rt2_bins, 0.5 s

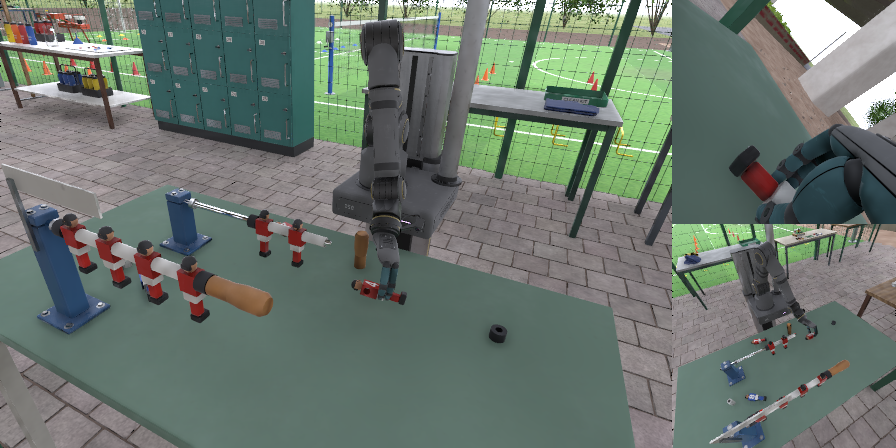R 458 178 52, 27 5 -96, 88 40 27, 17, tips 12 25 105, 17 53 105, 3 55 105. Base. Camera 1080 378 560, -78 -40 -48, -47 88 3

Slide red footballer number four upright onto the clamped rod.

0 130 108 140 85 114 215 248 128 128 128 128 128 128 128 128 128 128 128 128
